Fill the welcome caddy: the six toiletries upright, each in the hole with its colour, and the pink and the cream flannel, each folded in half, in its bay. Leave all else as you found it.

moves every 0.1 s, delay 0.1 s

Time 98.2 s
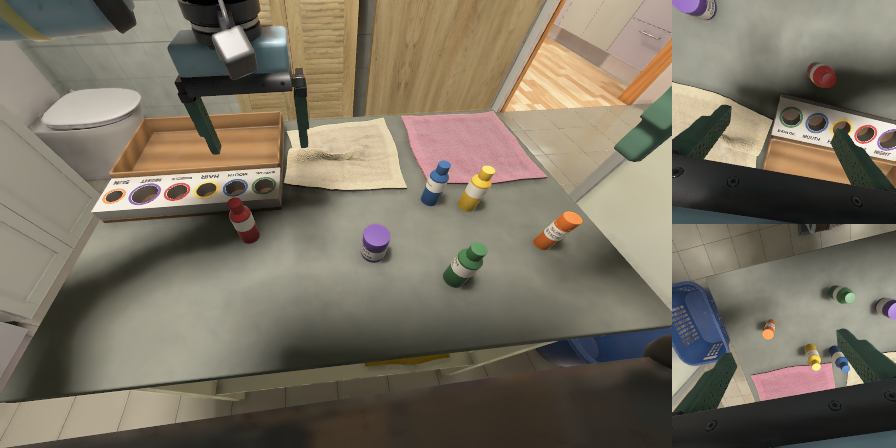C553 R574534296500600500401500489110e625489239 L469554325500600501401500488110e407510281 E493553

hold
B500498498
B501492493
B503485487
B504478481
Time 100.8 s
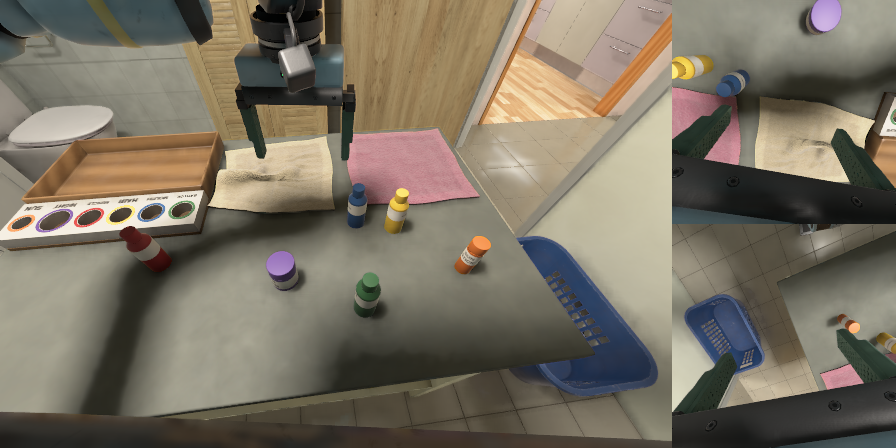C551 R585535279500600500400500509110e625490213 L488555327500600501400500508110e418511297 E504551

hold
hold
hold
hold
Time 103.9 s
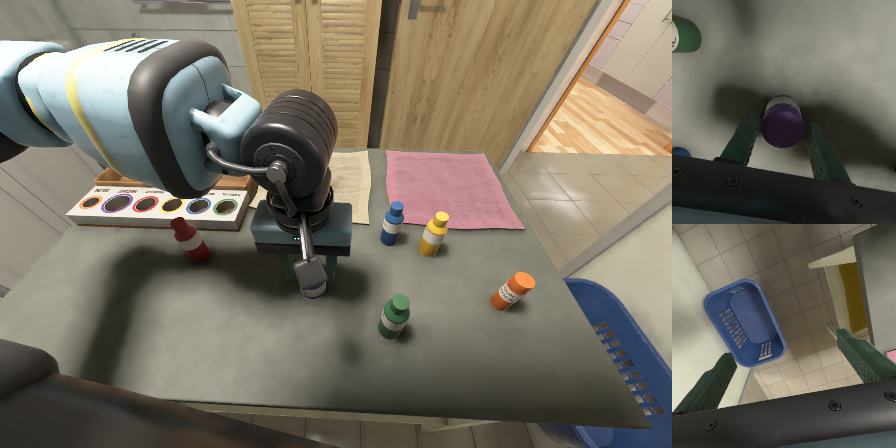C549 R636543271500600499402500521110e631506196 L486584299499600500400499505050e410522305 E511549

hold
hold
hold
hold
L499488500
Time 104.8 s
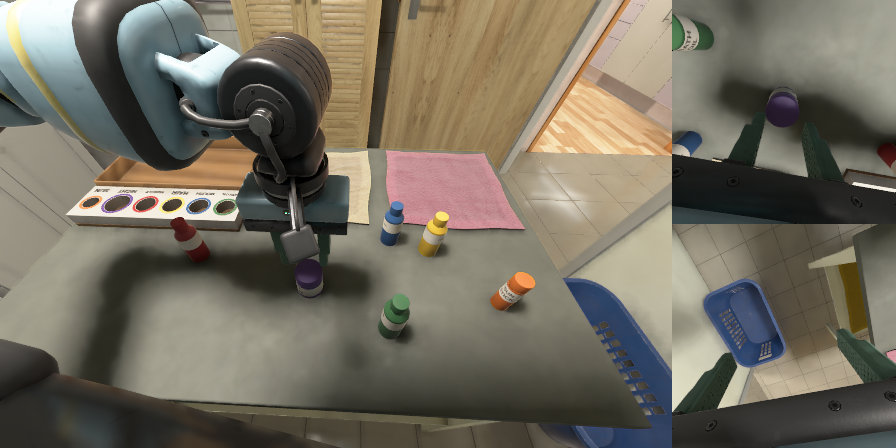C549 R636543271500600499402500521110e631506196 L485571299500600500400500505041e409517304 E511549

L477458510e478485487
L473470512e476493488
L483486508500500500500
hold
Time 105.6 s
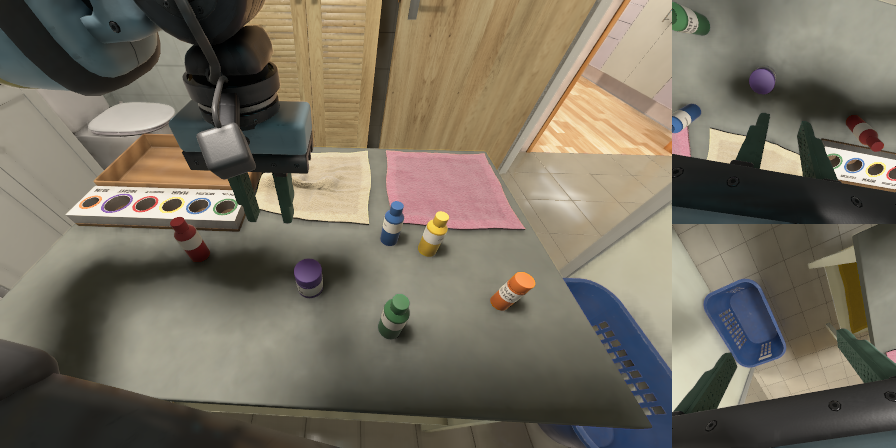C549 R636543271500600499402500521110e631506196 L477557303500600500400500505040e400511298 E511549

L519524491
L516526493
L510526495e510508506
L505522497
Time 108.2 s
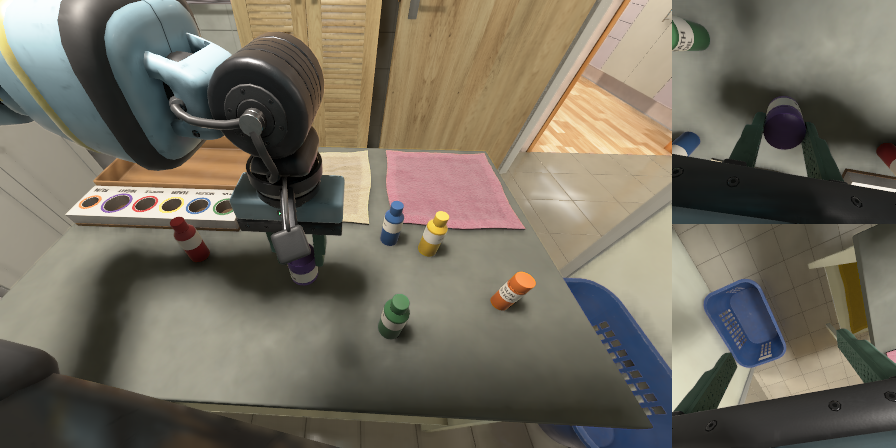C549 R636543271500600499402500521110e631506196 L484571299500600500400500506040e407517303 E511549

L477459510
L468466514e472491485
L462475517e468495483
L457485519
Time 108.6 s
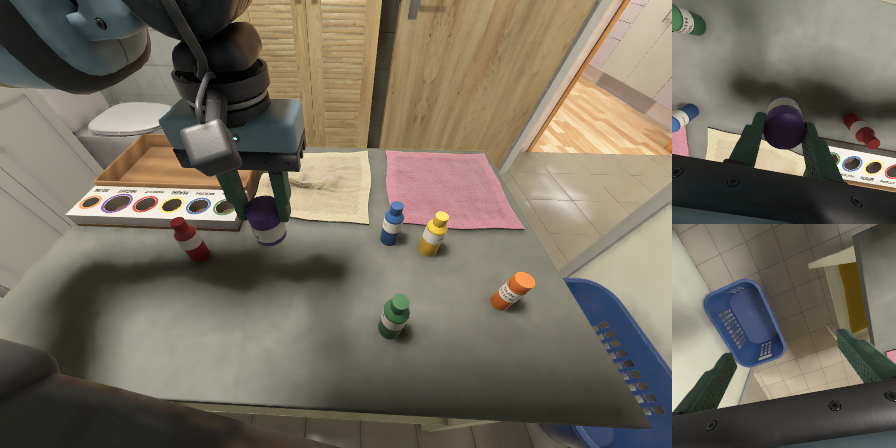C549 R636543271500600499402500521110e631506196 L472555304500600500400500506040e398511298 E511549

L455494520
L454501520500499500500
L454505520
L453508520e471513480
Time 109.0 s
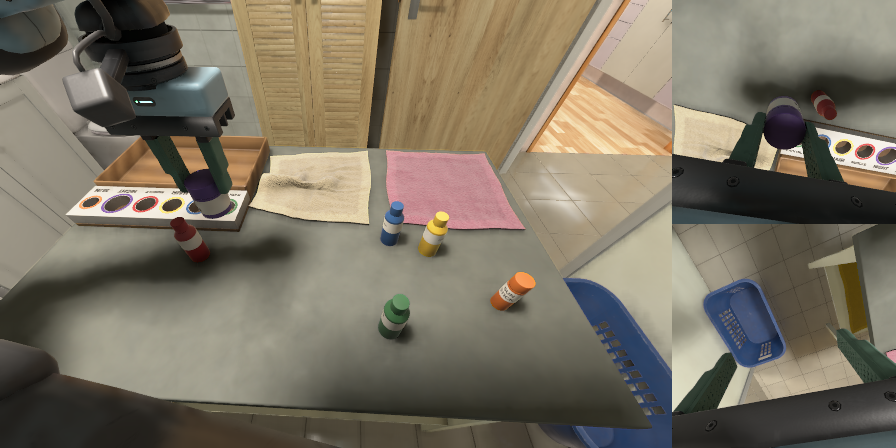C549 R636543271500600499402500521110e631506196 L452553313501600500400501505040e383516290 E511549

L454509520
L455508520
L455509520
L454509520
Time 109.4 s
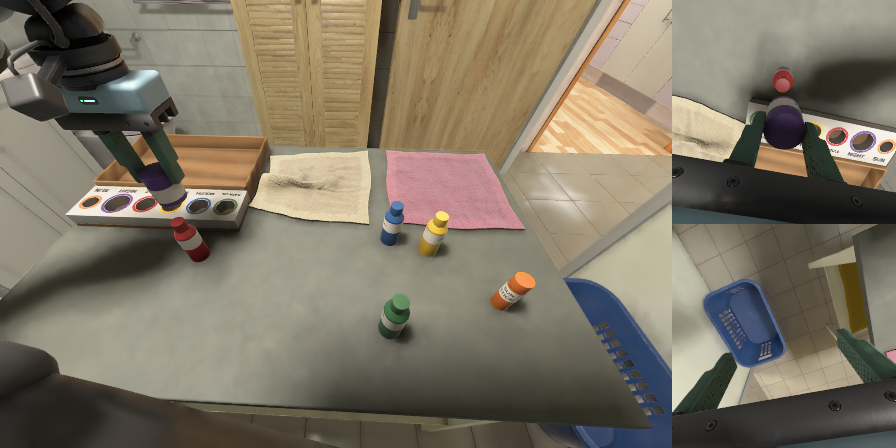C549 R636543271500600499402500521110e631506196 L432556322500600500400500505040e371522282 E511549

L453509520501500500500e484510483
L454508520e487508485
L455508520e490507488
L455509519e492507490
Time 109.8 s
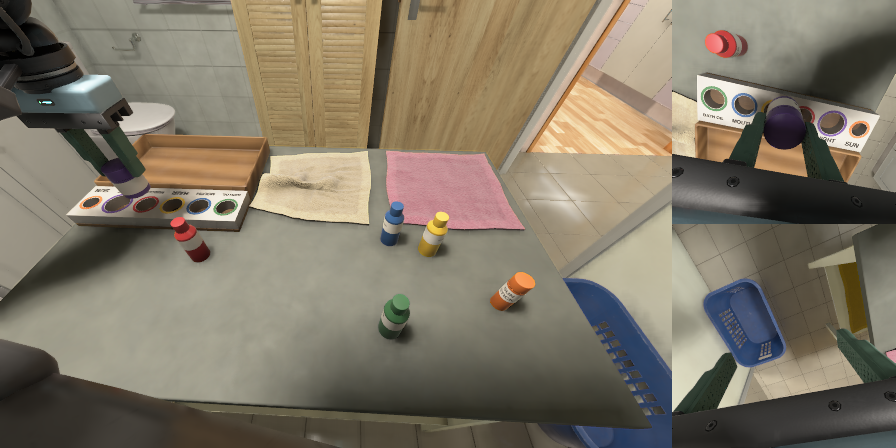C549 R636543271500600499402500521110e631506196 L411560331501600500400501506040e364527275 E511549

L456510519e494505492
L460513518
L468515515
L480517509
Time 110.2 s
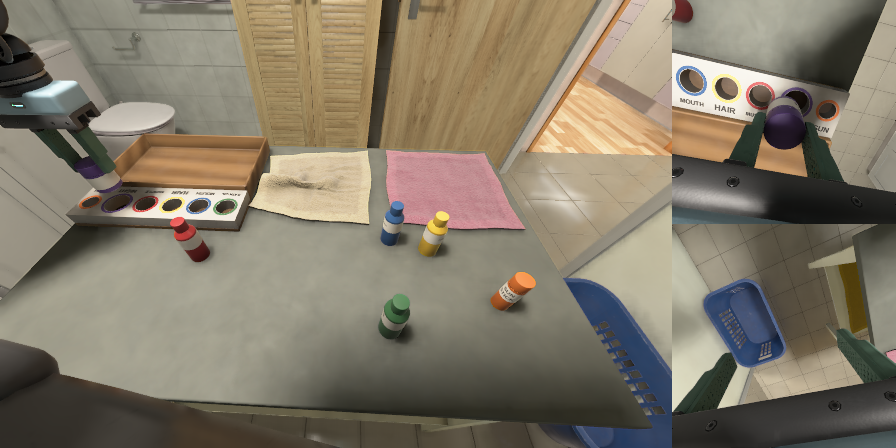C549 R636543271500600499402500521110e631506196 L392566339501600500400501505040e361530271 E511549

L492516503
L498510501
hold
hold
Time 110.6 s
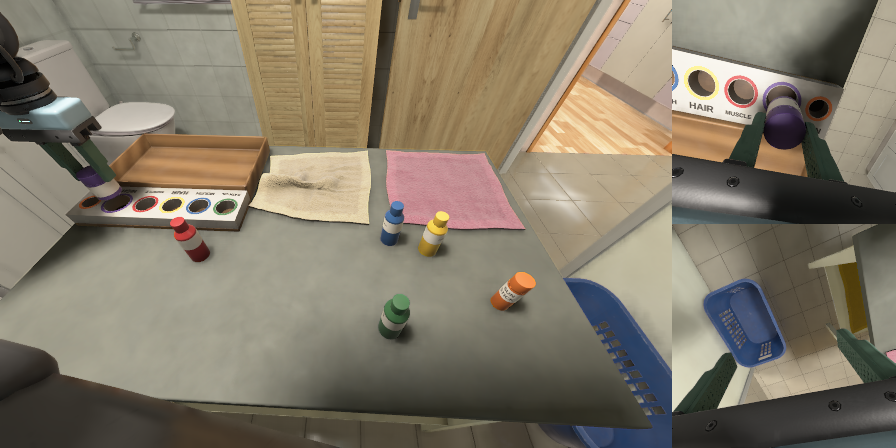C549 R636543271500600499402500521110e631506196 L388571340500600500400500505040e360532270 E511549

hold
L503503496
L505506493
L504510494
L501513498
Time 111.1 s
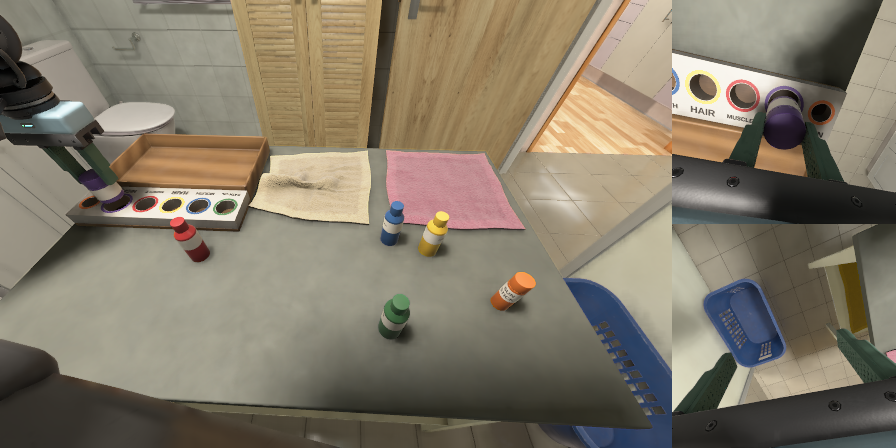C549 R636543271500600499402500521110e631506196 L390572339500600500400500505040e360532269 E511549

L500514500
L500514500
L501514500
L501512500
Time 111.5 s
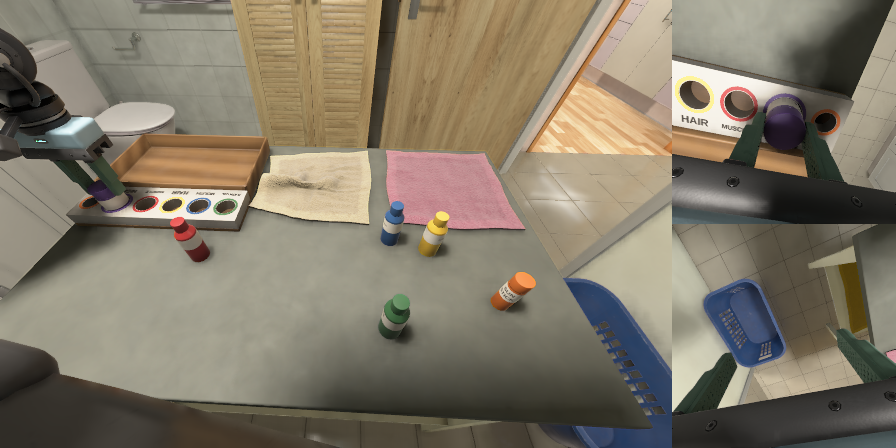C549 R636543271500600499402500521110e631506196 L390578338500600500400500505040e359534268 E511549

L501507500
hold
hold
L500500500500500499510
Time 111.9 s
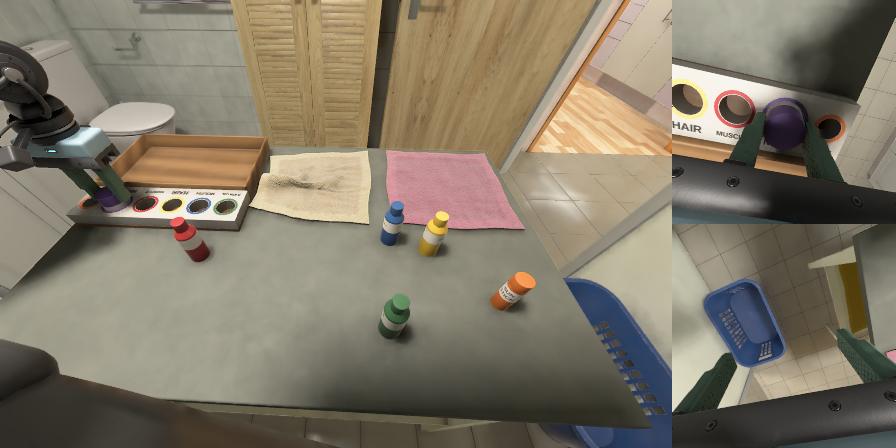C549 R636543271500600499402500521110e631506196 L390581339500600500400500505040e359535268 E511549

L500500500500500499507
hold
hold
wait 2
L500490494
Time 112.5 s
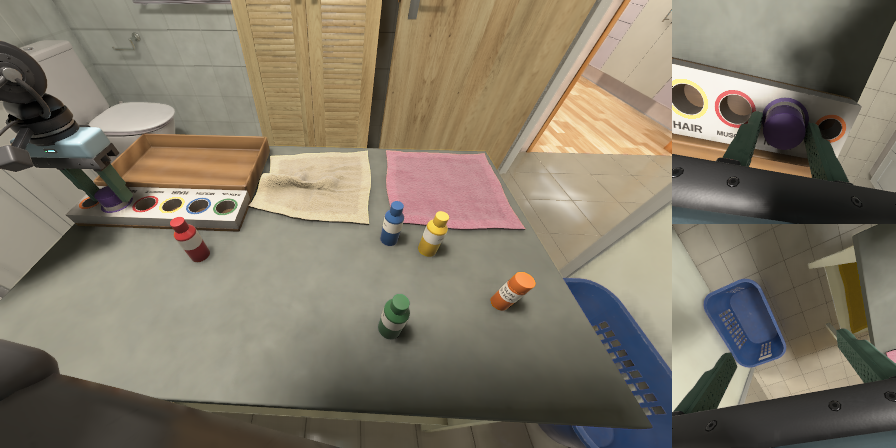C549 R636543271500600499402500521110e631506196 L390581339501600500400501506047e359535268 E511549

L500478489
L503468483
L509465479
L524475479
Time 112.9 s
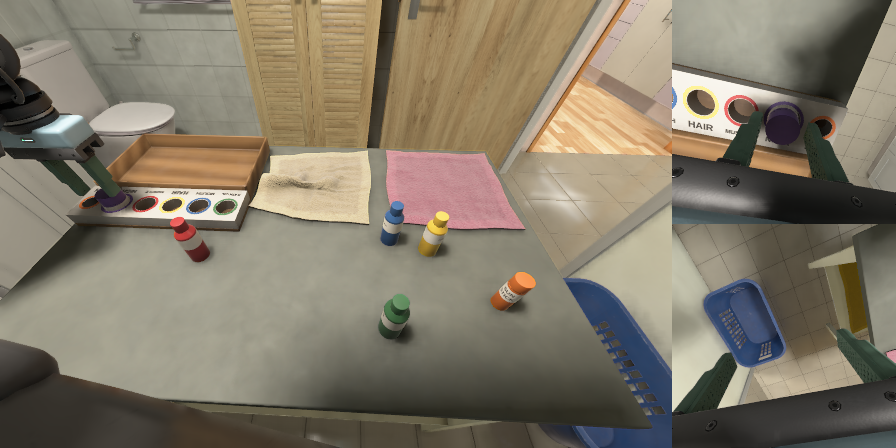C549 R636543271500600499402500521110e631506196 L390573334501600500400501505047e357534266 E511549

L539487481499500501510e504491505
L547494483
L548496483
L547497483
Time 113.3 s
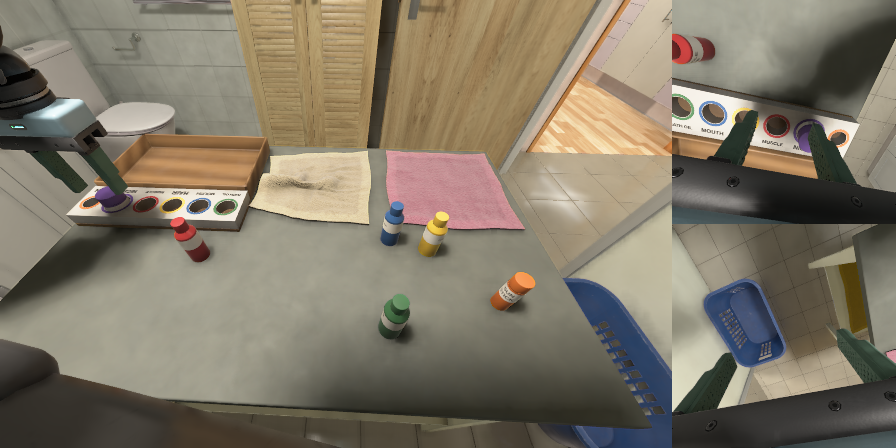C549 R636543271500600499402500521110e631506196 L406565325500600500400500505057e359531268 E511549

L547496483
L545497484e515490519
L541497486e517488519
L530500489e513492514
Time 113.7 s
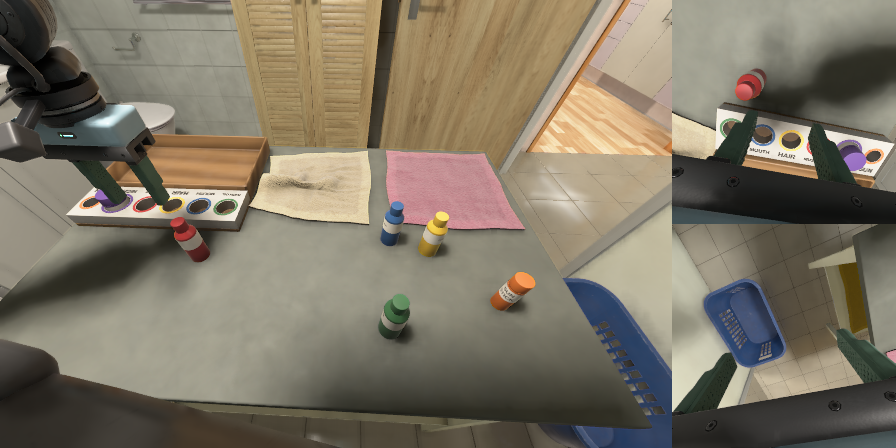C549 R636543271500600499402500521110e631506196 L426564318500600500400500505057e364527275 E511549

L518503494
L508503497
hold
L500500500500500500500
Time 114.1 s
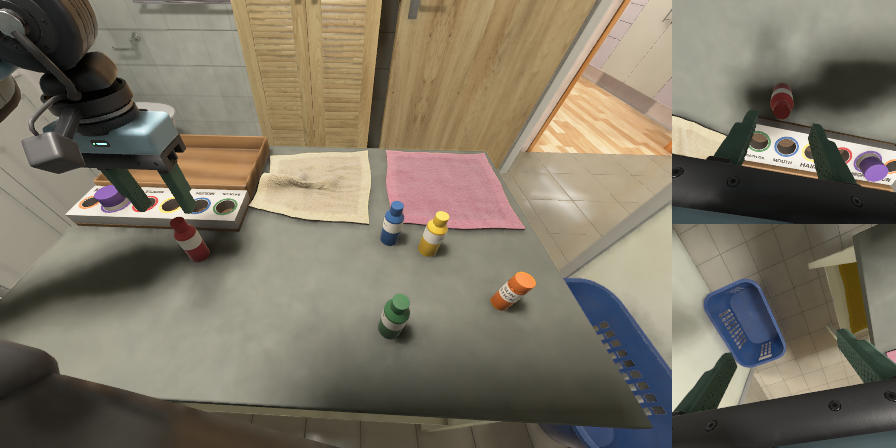C549 R636543271500600499402500521110e631506196 L435564315500600500400500505057e368525280 E511549

hold
L500502500
L500511499
L500521499
L500528500
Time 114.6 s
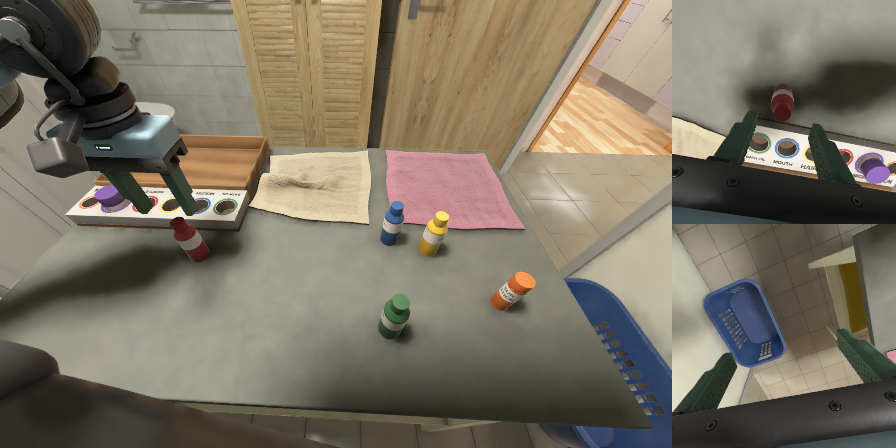C549 R636543271500600499402500521110e631506196 L435566314500600500400500505057e368526280 E511549

L500530500500500500485
L500526499
L500519499
L500510500
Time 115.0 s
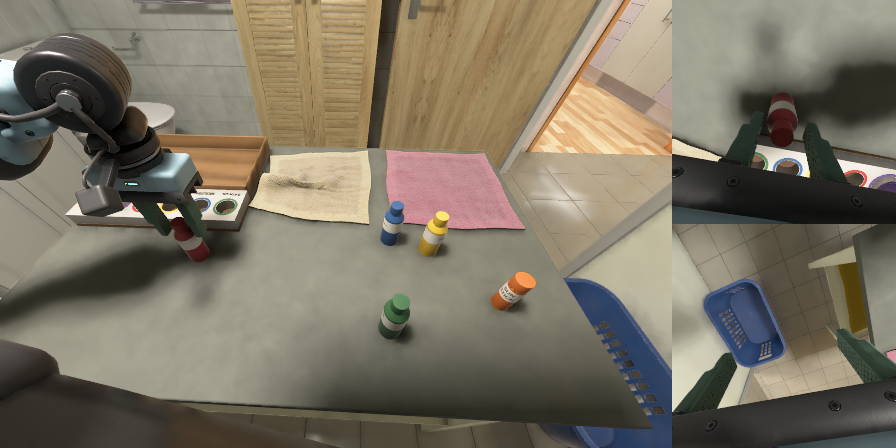C549 R636543271500600499402500521110e631506196 L435578314500600500400500505042e367530280 E511549

hold
hold
L500500500500500500482
hold
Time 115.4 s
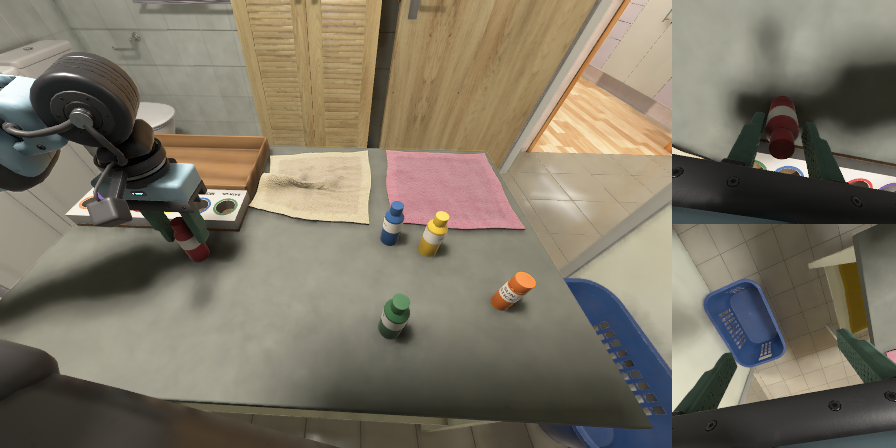C549 R636543271500600499402500521110e631506196 L435581314500600500400500505042e367531280 E511549

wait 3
L500500500500500500492
hold
hold
L498489501e499494498
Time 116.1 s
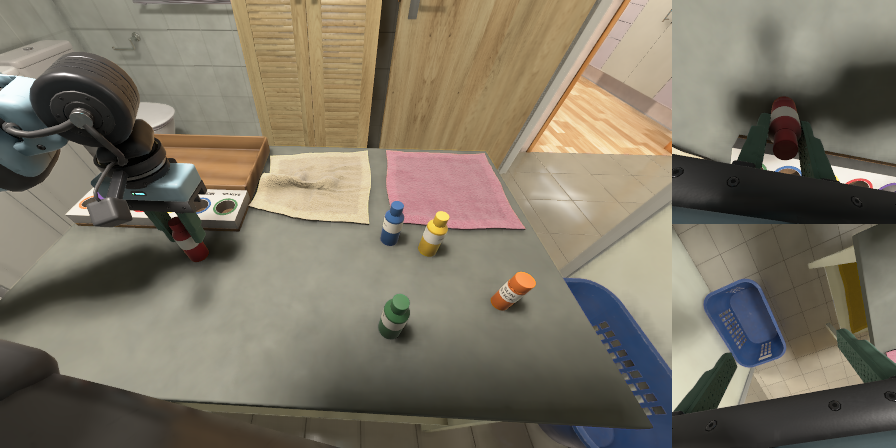C549 R636543271500600499402500521110e631506196 L435581314500600500400500505030e367531280 E511549

L494477503e498490496
L484472509
L472474515
L462481520500501499500
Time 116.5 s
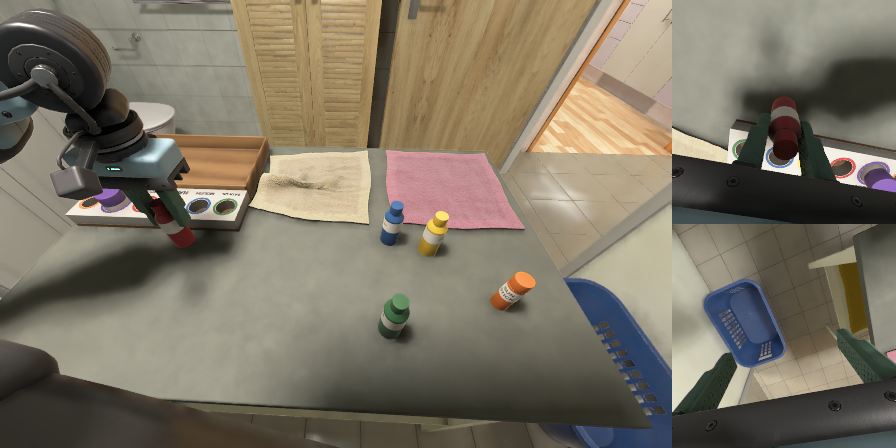C549 R636543271500600499402500521110e631506196 L430572317500600500400500505030e366529278 E511549

L457490523
L456495524
L458496524
L466499526e499499498
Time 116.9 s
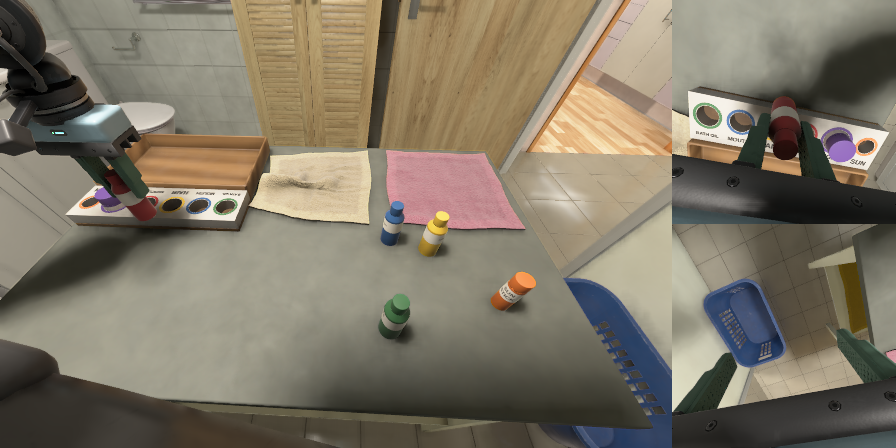C549 R636543271500600499402500521110e631506196 L412567327501600500400501506030e361530272 E511549

L477502527e504495505
L488504525e507497510
L496504519
L499503510
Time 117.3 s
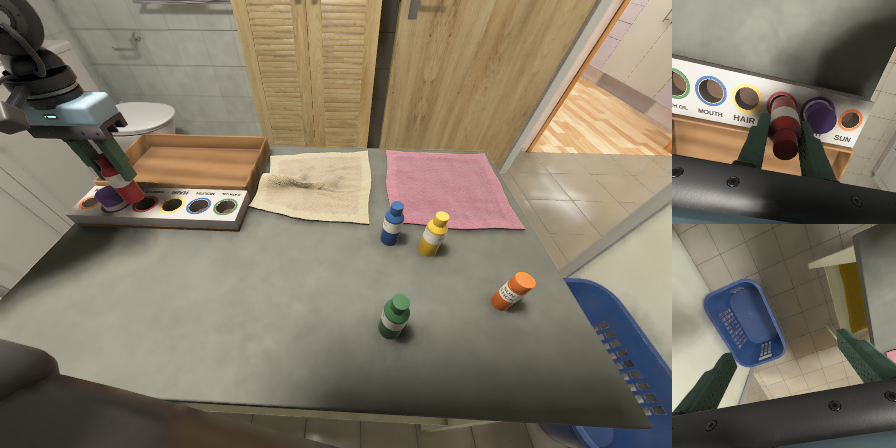C549 R636543271500600499402500521110e631506196 L403568338501600499400501506030e363530273 E511549

L500501503
hold
hold
L503507498
L504514497
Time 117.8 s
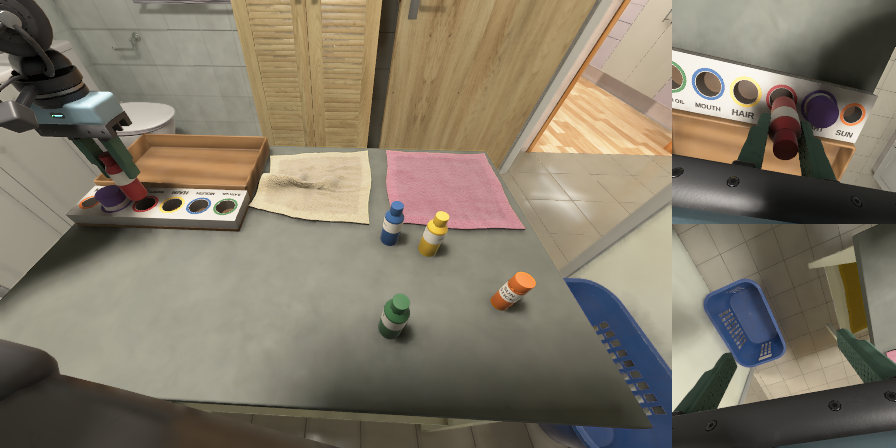C549 R636543271500600499402500521110e631506196 L403568339500600500400500506030e364530275 E511549

L502517497
L501517499
L500515500
L500513500
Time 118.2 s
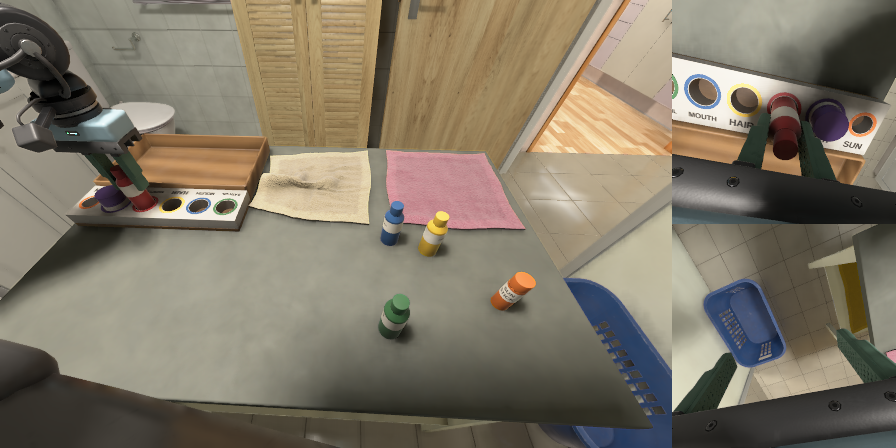C549 R636543271500600499402500521110e631506196 L404575338500600500400500506030e363532274 E511549

L500508499
hold
hold
hold
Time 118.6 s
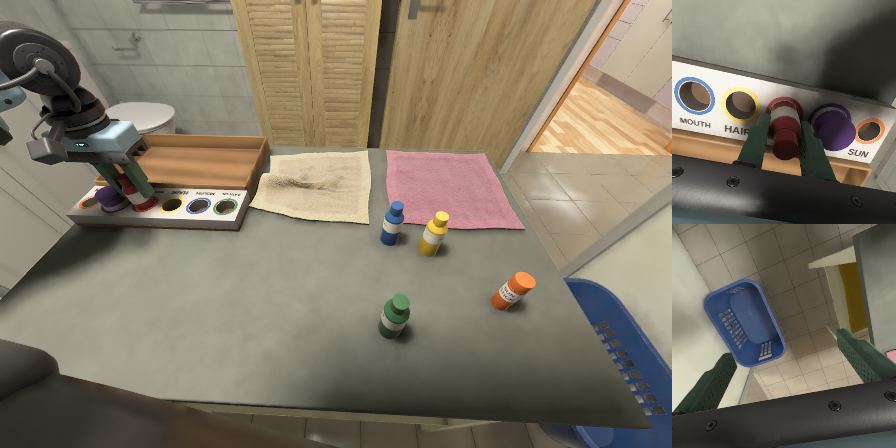C549 R636543271500600499402500521110e631506196 L404579338500600500400500506030e362533274 E511549

L500501500500500500510
L500501500500500500508
hold
hold
hold
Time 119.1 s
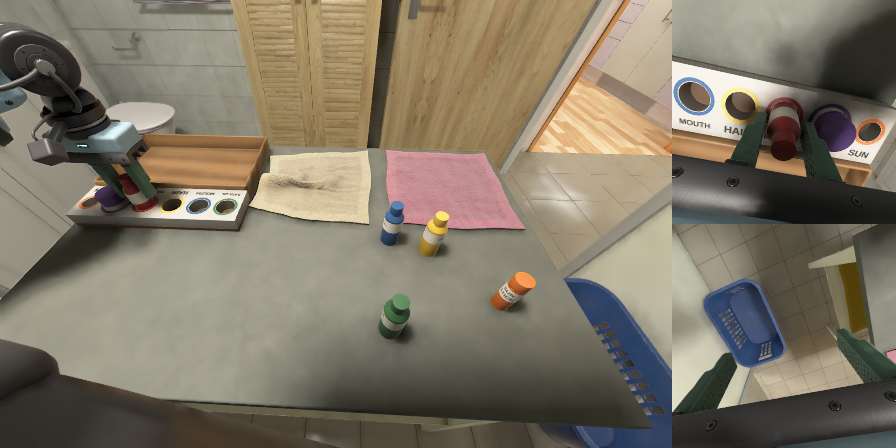C549 R636543271500600499402500521110e631506196 L404579338500600500400500506038e362533274 E511549

hold
L499494490
L499489478
L504484467
L512482462500500500518
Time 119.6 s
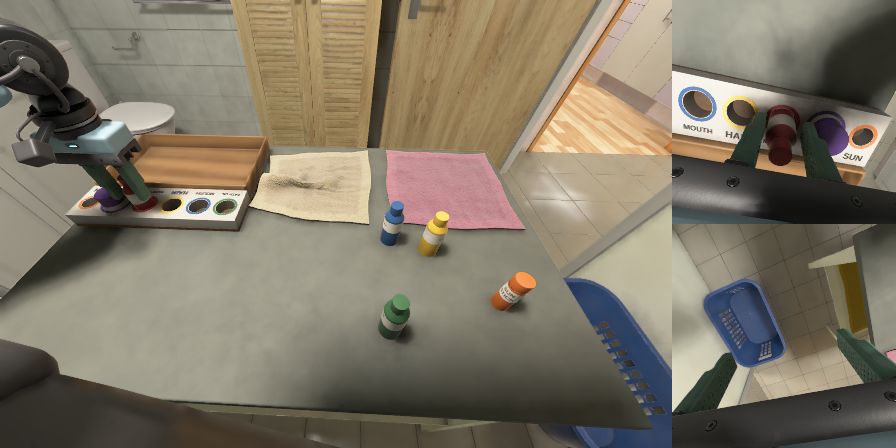C549 R636543271500600499402500521110e631506196 L403577334500600500400500506038e360533270 E511549

L527486467
L540491474e505492507
L547494479e511489517
L548496481e515490522
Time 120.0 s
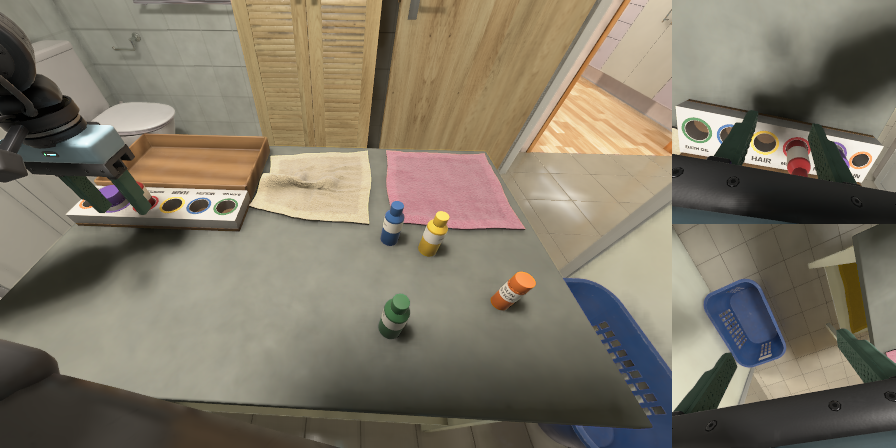C549 R636543271500600499402500521110e631506196 L414571319500600501400500506056e359532268 E511549

L549497482e520489526
L549497482e522487526
L548496482
L548496482499499500500
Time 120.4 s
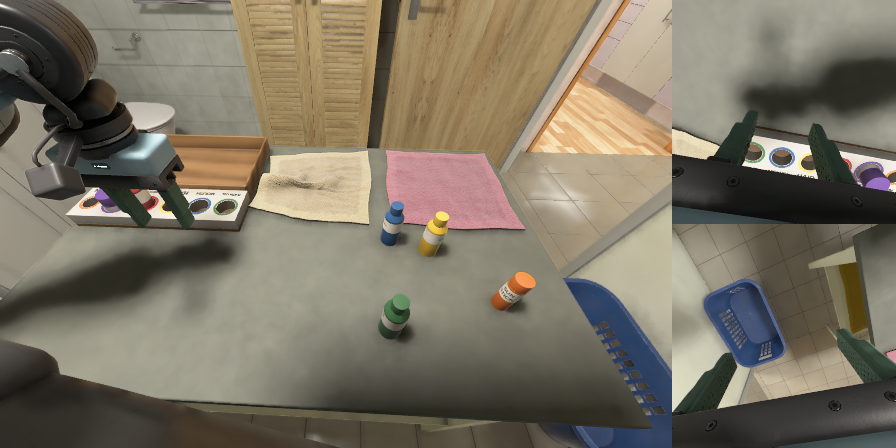C549 R636543271500600499402500521110e631506196 L436569311500600500400500506056e367526279 E511549

L549496482
L549496483e536485527
L549496482e539484525
L548497482e542486523
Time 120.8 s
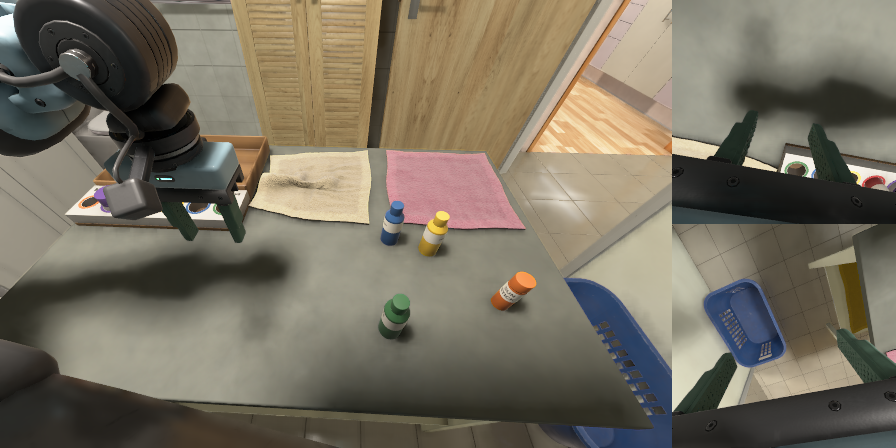C549 R636542271500600499402501521110e631506196 L458567303500600500400500505056e382520291 E511549

L548497482e544485520
L548496483
L549496483
L549496482
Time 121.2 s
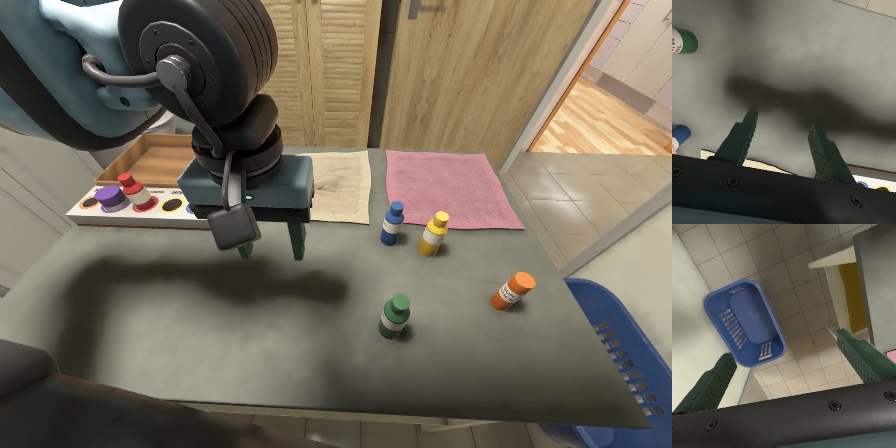C549 R636543271500600499402501521110e631506196 L479566295500600500400500505056e402514300 E511549

L548496482e551489507
L548496482e550488503
L545497484e548491500
L540498486e542494498
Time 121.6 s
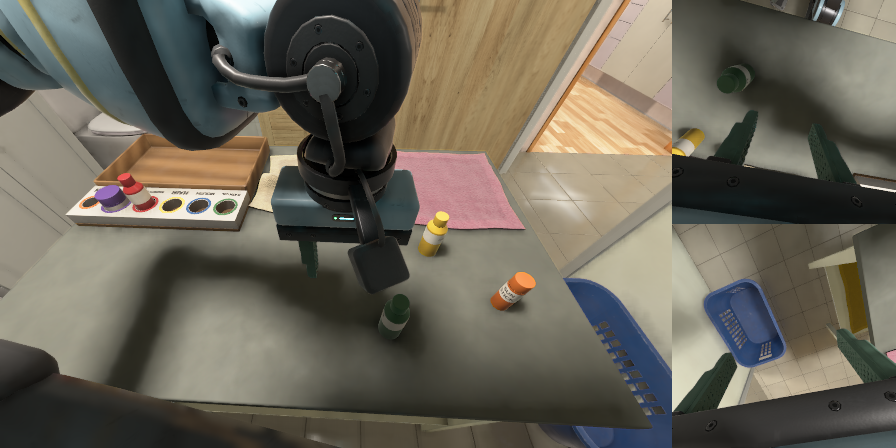C549 R636543271500600499402501521110e631506196 L500564287500600500400500505056e425509304 E511549

L530500489
L519502493
L508502497
L502501499
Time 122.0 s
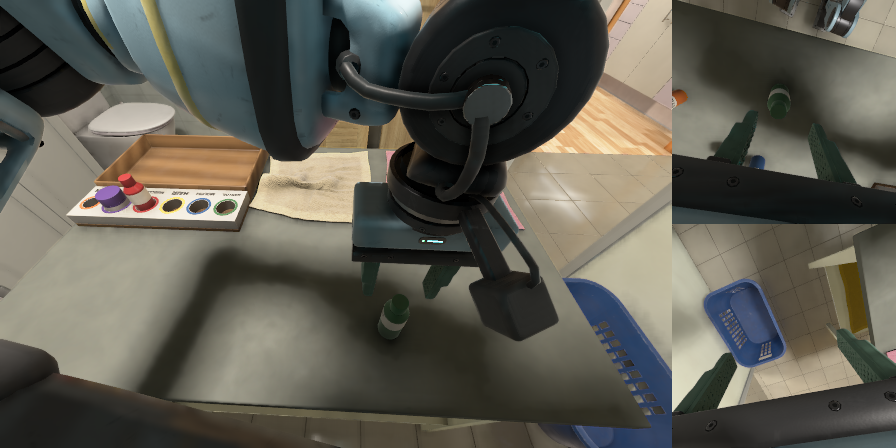C549 R636543271500600499402500521110e631506196 L514564282500600500400500505056e440508303 E511549

hold
hold
L500511501
L501523502501499500500
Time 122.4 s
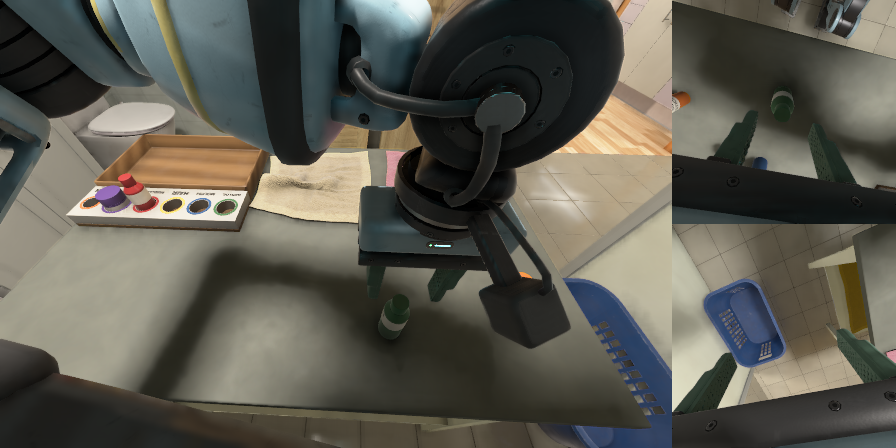C549 R636543271500600499402500521110e631506196 L515565282500600500400500505056e440508303 E511549

L501530502
L501530501500500500485
L500526500
L500519500
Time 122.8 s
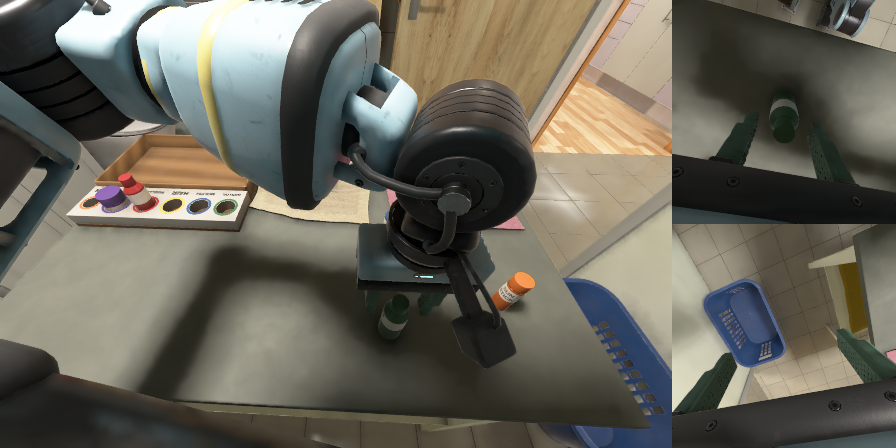C549 R636543271500600499402500521110e631506196 L515578283500600500400500505047e442514305 E511549

L500510500e501501500
hold
L499500500
L500500500500500500482
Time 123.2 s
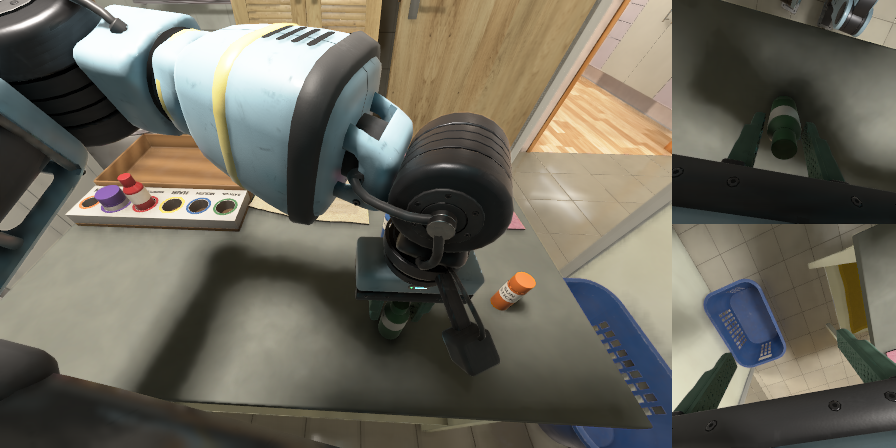C549 R636543271500600499402500521110e631506196 L515581283500600500400500505041e442516306 E511549

L500500500
hold
hold
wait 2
L497489502
